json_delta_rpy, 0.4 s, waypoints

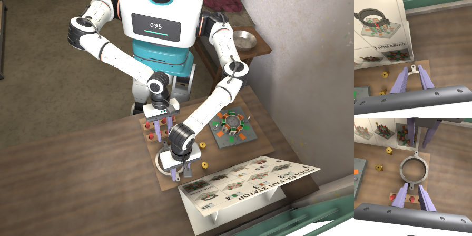R 503 127 106, 29 18 -94, 52 -85 0, 36. L 646 218 102, 12 8 -99, 53 -85 0, 36. Base. Camera 887 197 900, -52 -4 -85, -20 98 8

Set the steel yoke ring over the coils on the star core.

{"right": {"position": {"x": -2.4, "y": 0.2, "z": -74.8}}, "left": {"position": {"x": -2.2, "y": 0.2, "z": -75.2}}}
